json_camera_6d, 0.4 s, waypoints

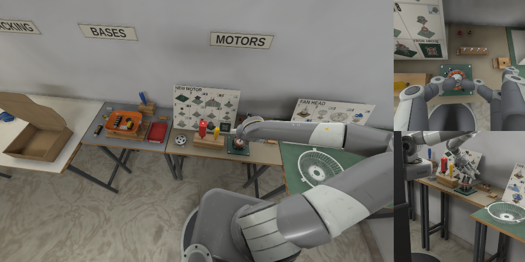R 276 17 902, 14 10 98, 98 13 -16, 7, tips 0 -18 158, 30 106 171, 0 12 160, -30 111 168. Base. Camera 909, 0 -56 -83
{"arm": {"position": [0.276, 0.017, 0.902], "rotation": [0.139, -0.987, 0.077, 0.980, 0.126, -0.156], "gripper": 0.007, "thumb": [0.000, -0.018, 0.158], "index": [0.030, 0.106, 0.171], "middle": [0.000, 0.012, 0.160], "ring": [-0.030, 0.111, 0.168]}, "base": [0.000, 0.000, 0.000]}

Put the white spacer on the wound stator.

{"arm": {"position": [0.276, 0.028, 0.916], "rotation": [0.151, -0.986, 0.074, 0.981, 0.141, -0.132], "gripper": 0.000, "thumb": [0.000, -0.016, 0.157], "index": [0.030, 0.111, 0.168], "middle": [0.000, 0.007, 0.157], "ring": [-0.030, 0.111, 0.168]}, "base": [0.000, 0.000, 0.000]}
